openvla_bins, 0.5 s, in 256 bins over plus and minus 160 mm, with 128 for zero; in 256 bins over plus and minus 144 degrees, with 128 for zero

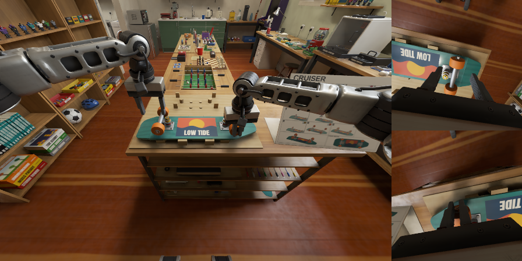R 169 11 534, 10 70 71, -99 6 8, 12. L -159 -72 488, 0 70 71, -100 -1 1, 66. Base. Head 0 45. Camera 473, 0 -71 -71

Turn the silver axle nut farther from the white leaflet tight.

129 128 129 128 120 136 0 128 128 128 128 128 128 153 128 128 128 128 128
